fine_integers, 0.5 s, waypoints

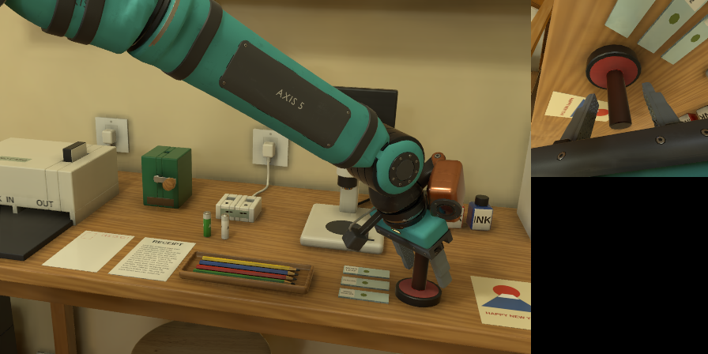R 598 -610 43, 35 -35 -87, 71 71 0, 60. Camera -247 -532 455, 93 20 -32, 21 -98 2
59779,-61003,4335,10077,24439,-2722,5966

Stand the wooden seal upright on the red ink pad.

56981,-58219,11221,10081,24448,-2718,11000
